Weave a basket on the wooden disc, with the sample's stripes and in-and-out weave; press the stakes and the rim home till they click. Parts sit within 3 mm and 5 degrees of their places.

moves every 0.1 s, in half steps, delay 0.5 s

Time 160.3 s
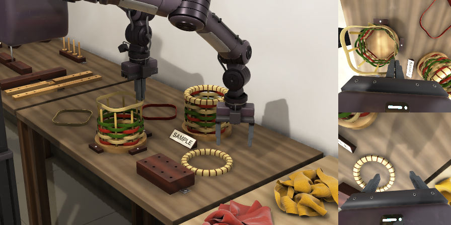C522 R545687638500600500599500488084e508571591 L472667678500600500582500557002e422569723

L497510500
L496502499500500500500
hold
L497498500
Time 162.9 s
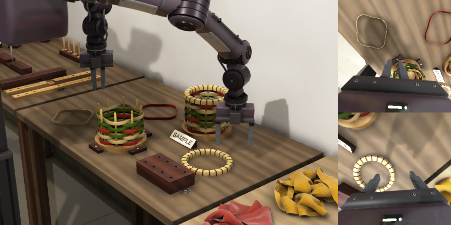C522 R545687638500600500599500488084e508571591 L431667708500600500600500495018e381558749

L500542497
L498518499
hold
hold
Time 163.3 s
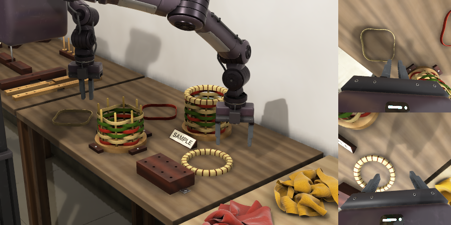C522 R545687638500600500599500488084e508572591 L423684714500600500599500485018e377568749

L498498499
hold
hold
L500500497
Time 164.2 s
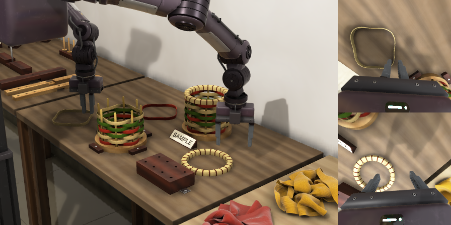C522 R545687638500600500599500488084e508572591 L423692714500600500599500485018e379571748

L497512500
L496526499
L496528499
L497524500
L497522498
L498518499
L498508499
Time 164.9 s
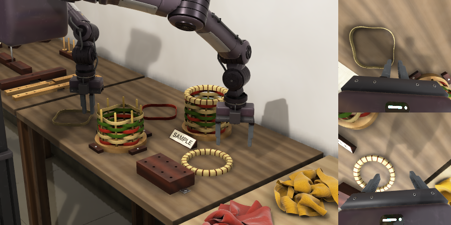C522 R545687638500600500599500488084e508572591 L423694714500600500599500486018e380573747

L498502499
hold
L497500500500500500482
hold
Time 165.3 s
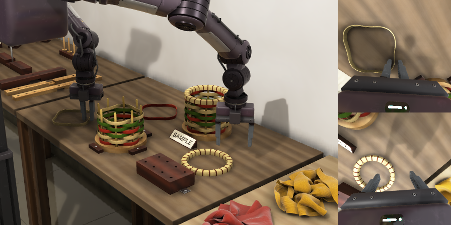C522 R545687638500600500599500488084e508572591 L423700714500600500599500485018e381576746

hold
hold
hold
hold
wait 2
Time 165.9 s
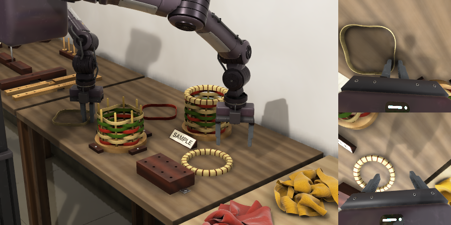C522 R545687638500600500599500488084e508572591 L423701714500600500599500485018e381577745

L498476499
L498450499
L498426499e489456514
L500410497
L505402491
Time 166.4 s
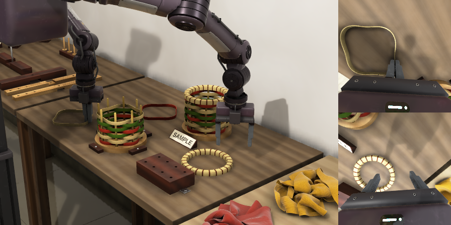C522 R545687638500600500599500488084e508572591 L423701714500600500599500485001e381577745

L514402483
L528410471
L540422455e553470494
L553440443
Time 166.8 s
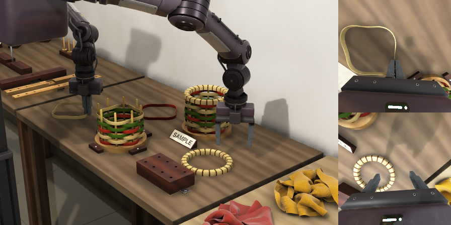C522 R545687638500600500599500488084e508571592 L423688714501600500599499485001e377568749

L562460434
L567478428
L570490428
L570496428
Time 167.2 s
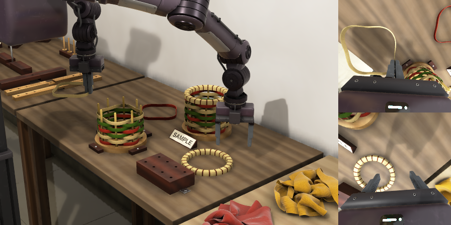C522 R545687638500600500599500488084e508572592 L428668709501600500599499486001e380559749

L568498426e589508443
L567498428
L569498429
L565500431
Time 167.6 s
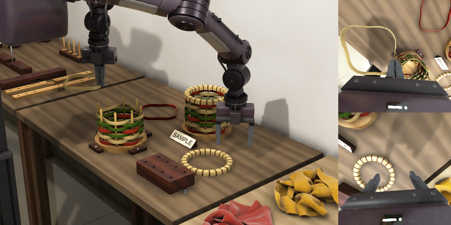C522 R545687638500600500599500488084e508571591 L442660694500600500599500485001e400560743

L560500437
L543508455
L523518475
L507520491
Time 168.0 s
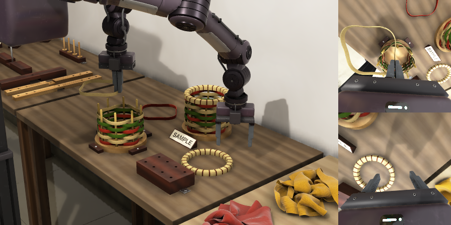C522 R546687638500600500599500488084e508572591 L458660678500600500599500486001e418562729

L498514499
L496508502
hold
hold
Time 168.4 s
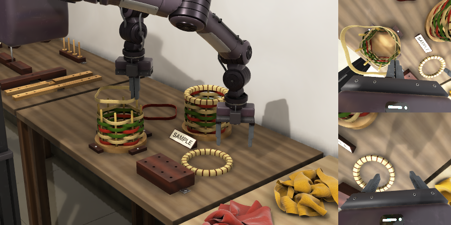C522 R546687638500600500599500488084e508571591 L470662666500600500599500485001e427565718

hold
hold
L496498502
L495498503
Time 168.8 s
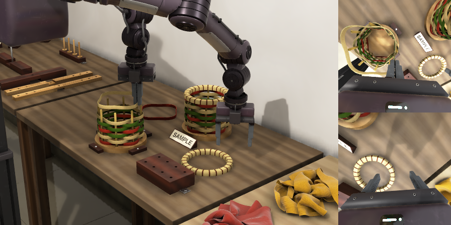C522 R545687638500600500599500488084e508571591 L471665665500600500599500485001e427567717

hold
hold
L496498499
hold
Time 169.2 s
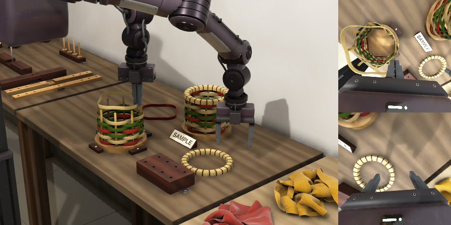C522 R545687638500600500599500488084e508572591 L471665665500600500599500485001e427567717

hold
L496506502500502500500
L496512502
L496514499500502500500
L496516499
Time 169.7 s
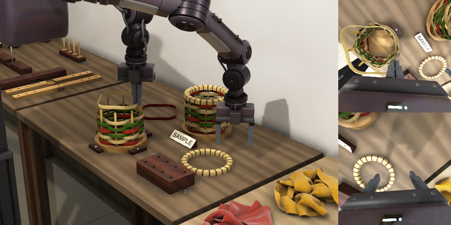C522 R545687638500600500599500488084e508572591 L471664665500600500599500485001e427567717

L497522500
L497528500
L497526500
L497518500501500498517
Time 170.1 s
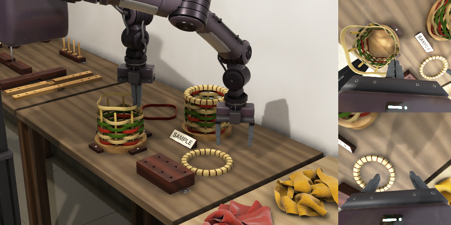C522 R545687638500600500599500488084e508572591 L471666666500600500599500484001e427568717

L497510500
L497502500500500500500
hold
L497498500
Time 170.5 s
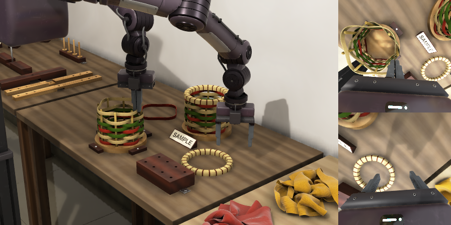C522 R545687638500600500599500488084e508572591 L470672665500600500599500484001e427571716

hold
hold
L497476500
L496454502e503470510
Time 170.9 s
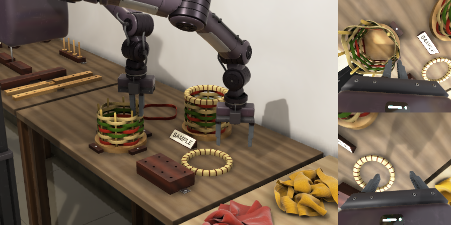C522 R545687638500600500599500488084e508572591 L471674665500600500599500484018e427572715

L496444515
L496448530500498500500
L496468560500496500500
L494492585500492500500
L496506599500490500500
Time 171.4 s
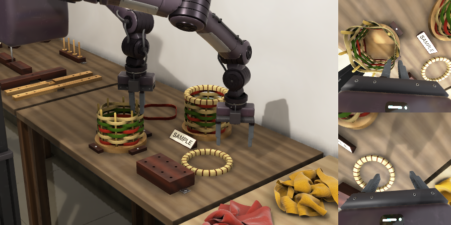C522 R545687638500600500599500488084e508572591 L471669666500600500599500484018e427568716

L497510600500492500500
L495508600500492500500
L495508600500492500500
L495508600500492500500
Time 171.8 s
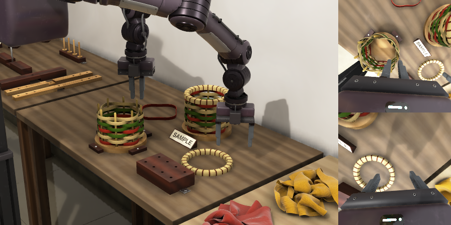C522 R545687638500600500599500488084e508572591 L470662678500600501599500487018e422563725

L496510599500490500500e474494520
L496516599501490498500e478496515
L495528593500492500500
L495554570
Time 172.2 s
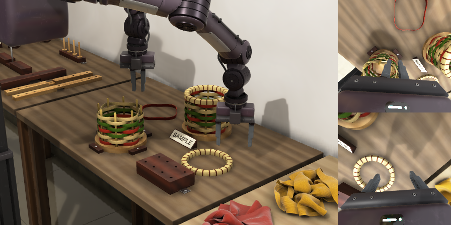C522 R545687638500600500599500488084e508572591 L470664701500600500600500494018e413562734

L497576546501498498500
L498584522501498498500
L496582505
L497562498
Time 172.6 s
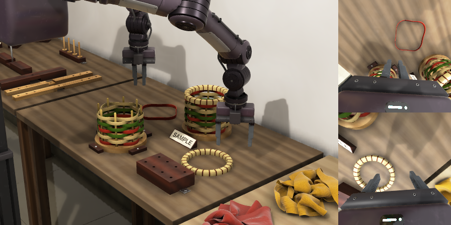C522 R545687638500600500599500488084e508571591 L470669722500600500600500501018e407562738

L497538498
L497516500
hold
hold
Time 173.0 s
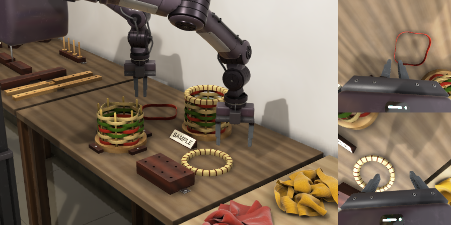C522 R545687638500600500599500488084e508571591 L470687729500600500600500502018e410573734

hold
L496512499
L496526499
L497528498
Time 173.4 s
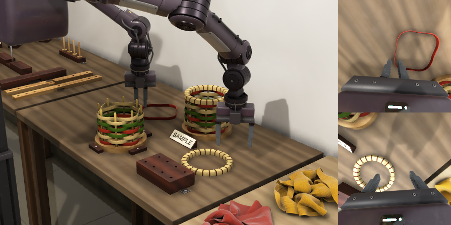C522 R545687638500600500599500488084e508571591 L470692729500600500600500502018e411576731

L498522499
L496520499
L496516499
L496510499
hold
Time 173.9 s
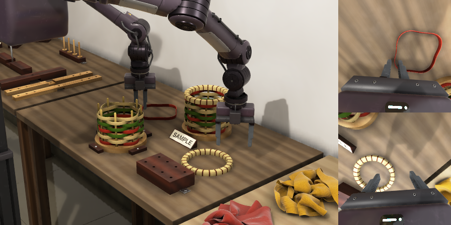C522 R545687638500600500599500488084e508571591 L470696729500600500600500502018e412579729

L497498500
L497498500500500500481
hold
hold
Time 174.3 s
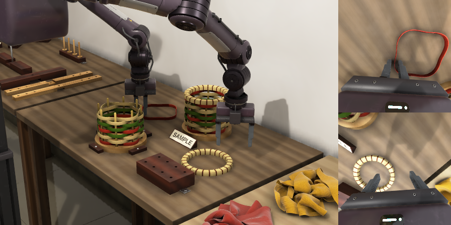C522 R545687638500600500599500488084e508571591 L470701729500600500600500502018e412582727

hold
hold
hold
hold
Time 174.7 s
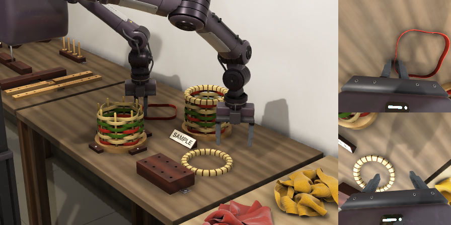C522 R545687638500600500599500488084e508571591 L470701729500600500600500502018e413582726

hold
L497474500500498500500
L496446499500494500500
L496420499500488500500e488450534
L495404496500482500500e484442536
L493396487500480500500e478446534
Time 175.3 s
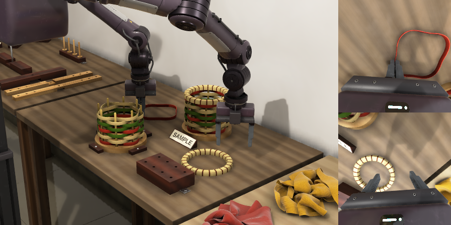C522 R545687638500600500599500488084e508571591 L470701729500600500600500502001e413582727

L488398473500480500500e478452528
L482410452499478502500e482462519
L475424435499478502500e489476511
L470446418499480502500e496486505
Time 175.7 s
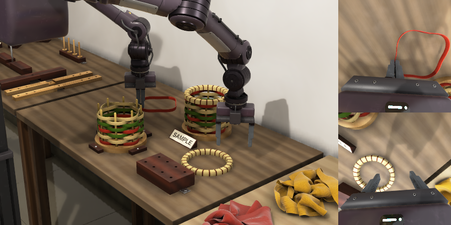C522 R545687638500600500599500488084e508571591 L470688728500600501600500509001e409572735

L468466406500480500500
L467482400500480500500
L465494399497478500500
L464500400499478502500e532504479
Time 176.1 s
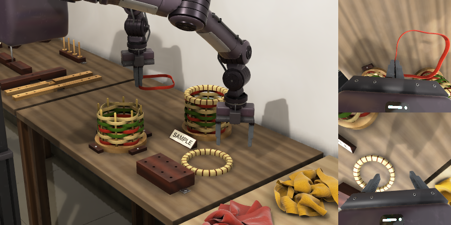C522 R545687638500600500599500488084e508571591 L467667721500600501597499525001e403563740

L465500399500478500500e548490469
L467498400500478500500e551486464
L465500399500480500500e548500462
L464500400500480500500e554496451
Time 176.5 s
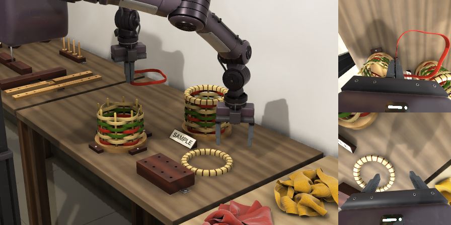C522 R545687638500600500599500488084e508571591 L460660700500600501592499540001e405564739

L465502409500480500500e548502452
L476508433498486499500e531516461
L484516459497492500500e516518477
L491518483e506514489
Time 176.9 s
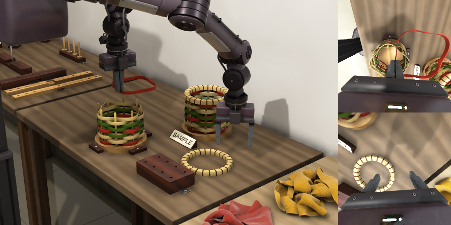C522 R545687638500600500599500488084e508571591 L453660677500600501584500555001e416563731

L494518498500498500500
L497510500
hold
hold
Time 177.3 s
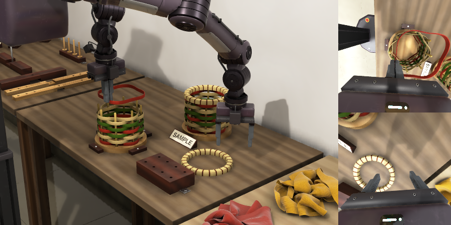C522 R545687638500600500599500488084e508571591 L448662660500600500577499564001e424565723

hold
L499506502
L500514503500498500500
L499518502
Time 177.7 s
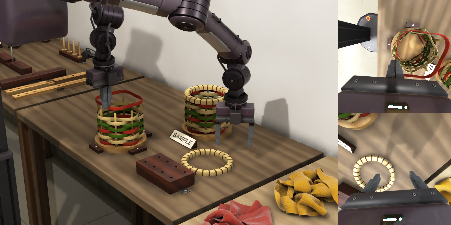C522 R545687638500600500599500488084e508571591 L447665659500600500576500565001e424567722

L497518500
L497518500
L497518500500500500517
L497512500
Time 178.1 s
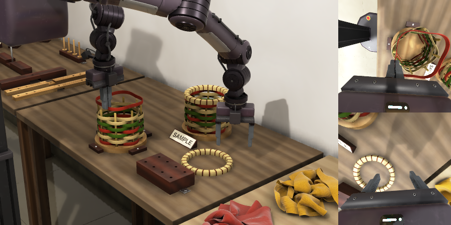C522 R545687638500600500599500488084e508571591 L447666659500600500575500566001e424567721

hold
hold
hold
hold
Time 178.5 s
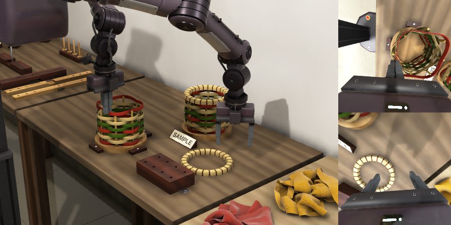C522 R545687638500600500599500488084e508571591 L447670659500600500575500566001e424570721

hold
hold
R478500498 L496476502
R457506494 L493452505
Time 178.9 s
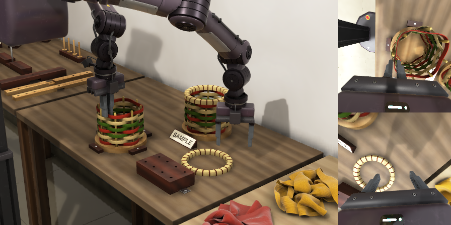C522 R545687638500600500599500488084e508571591 L447671659500600500575500566018e424570720

R433510488 L487446520
R420514485 L479454542
R427520489 L468472569e451468558
R444524494 L461488589e432474566
R467528497 L459496597e420478566
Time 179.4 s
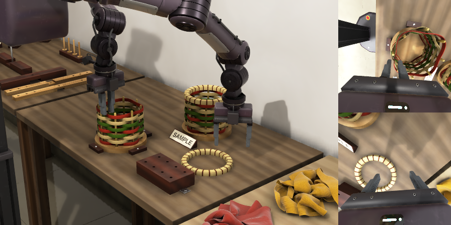C522 R541688638500600500599500488084e508571589 L447666659500600500575500566018e423568722

R484534498 L456498598e413474561
R494534498 L457498596
R496528499500500500520 L458496595
R498514499 L457496593
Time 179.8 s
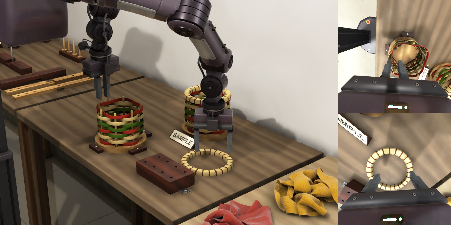C522 R527693635500600500599500488084e507573582 L441659673500600500575500566018e413561734

L456496595
L456496598e402482517
L457496596e409480512
L458498595e416484503
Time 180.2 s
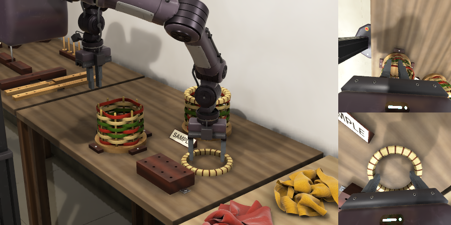C522 R525700635500600500599500488084e506577585 L432659695500600500575500566018e392556747

L462498590
L469496572
L476496550e455510495
R498500499 L486498524
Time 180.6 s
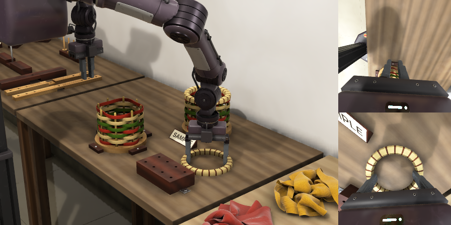C522 R525701635500600500599500488101e506578585 L423658716500600500575500566018e369552751

hold
hold
hold
hold
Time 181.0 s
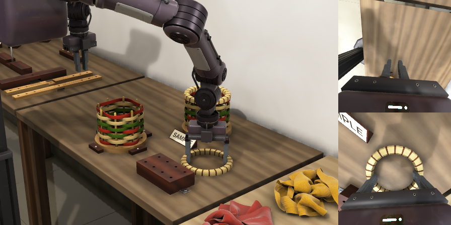C522 R525701635500600500599500488101e506578585 L416658733500600500575500566018e354552750

L498498499
L500498497
hold
hold
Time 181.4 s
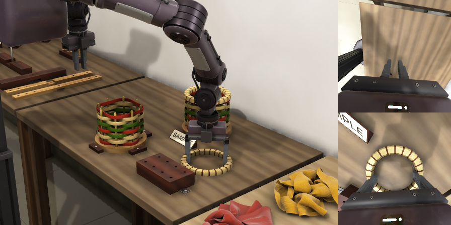C522 R525701635500600500599500488101e506578585 L416658734500600500575500566018e353552750

hold
R498476499e506482499
R498450499
R500424497
R497406498502502501500
R490398503502504501500 L498498499
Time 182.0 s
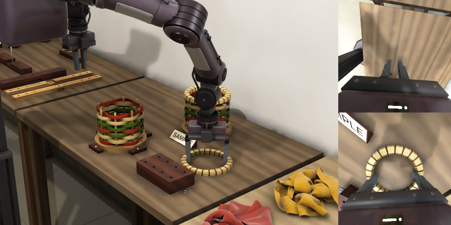C522 R525701635500600500599500488101e506578585 L416658734500600500575500566018e353552750

R481400508e506452479
R466408517500502500500e505462491
R451418527499504502500e504472501
R433436536499504502500
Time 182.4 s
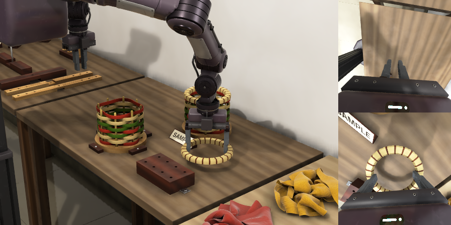C522 R525685635500600500599500488101e508569578 L416658734500600500575500566018e353552750

R420454544
R412474547500502500500
R409488548500504500500
R409496548
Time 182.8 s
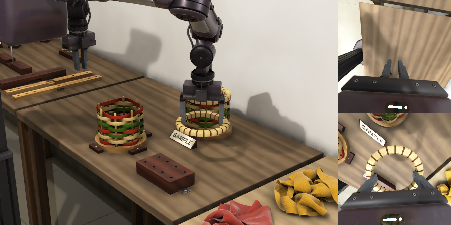C522 R518665639500600501599500485101e509560574 L416658734500600500575500566018e354552750

R410500549500502500500e499512576
R410500549500504500500e496508579
R408500549e492498588
R409498548500502500500e486500588
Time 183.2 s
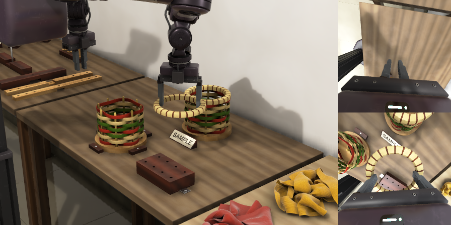C522 R499658649500600500598500483101e510561582 L416658734500600500575500566018e354552750

R409498548500504500500e480492594
R412498547e472490593
R421500542502502501500e468502579
R442508528e473512553
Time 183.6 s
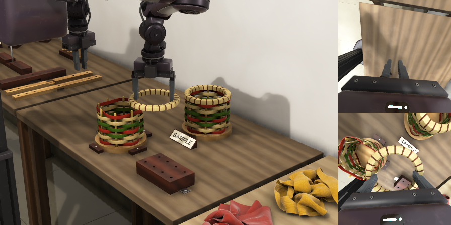C522 R479658661500600500598500481101e509562599 L416658734500600500575500566018e354552750

R465518516
R485518503
R497516498
hold
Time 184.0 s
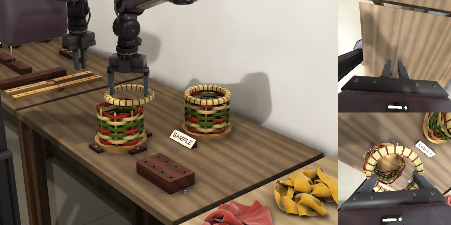C522 R460658671500600500598500479101e503561619 L416658734500600500575500566018e354552750

R500502497
hold
hold
R500508497
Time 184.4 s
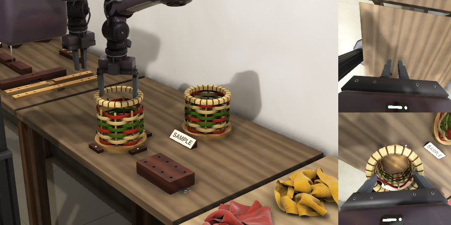C522 R455662674500600500598500478101e501564623 L416658734500600500575500566018e354552750

R501520498
R501522498
R500520497
R499520494
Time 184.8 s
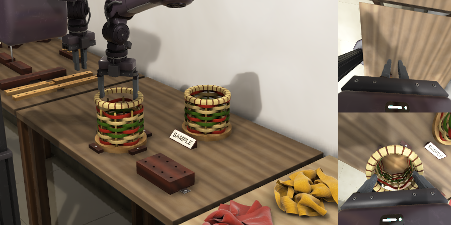C522 R455663674500600500598500478101e501565623 L416658734500600500575500566018e354552750

R499520494
R501518493
R501522493
R501526493
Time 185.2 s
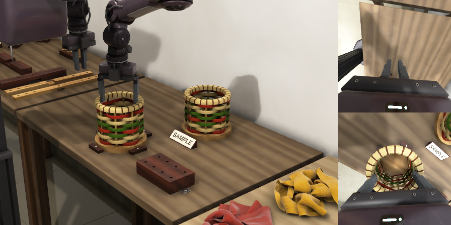C522 R455667674500600500598500478101e500567624 L416658734500600500575500566018e354552750

R502528491
hold
hold
R501520493
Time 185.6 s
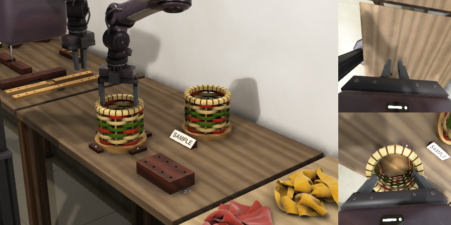C522 R455669674500600501598500478101e500568623 L415658734500600500575500566018e354552750

R499514494
R499508494
R500506497498500499490
R500504497498500499490
R498504499498502499490
